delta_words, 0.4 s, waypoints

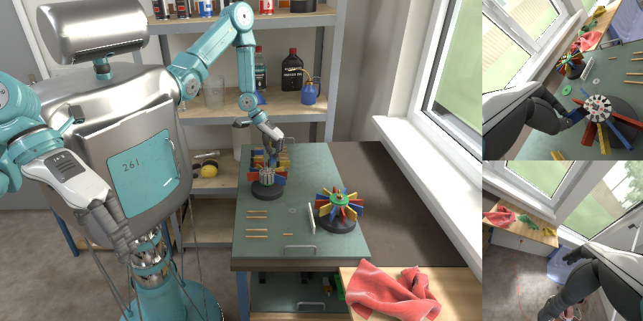R -224 323 340, 0 100 0, 81 0 -58, 96, tips 15 -12 123, 21 106 124, 4 106 125. L 89 600 1009, 2 100 -1, -87 3 49, 0, tips 15 -38 124, 17 -54 126, 6 -45 63. Base. Camera 1541, -3 52 85, 100 6 0

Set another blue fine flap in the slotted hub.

R right 0 L right 2 down 4 near 1 tipnear 1 ccw 2 tipright 1t501490497i501511496m500500500 B500500500
